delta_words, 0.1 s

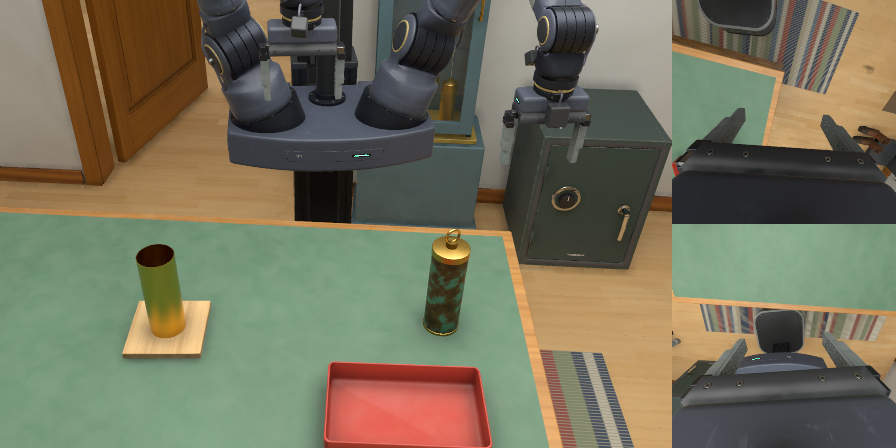R -51 500 1073, 0 100 0, -100 0 -9, 110. L 359 589 1014, 0 100 0, 100 0 9, 110. Base. Camera 1623, 1 59 81, 100 -1 0

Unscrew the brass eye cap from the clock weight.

R left 2 tipaway 0 L left 1 tipaway 0 B518550481
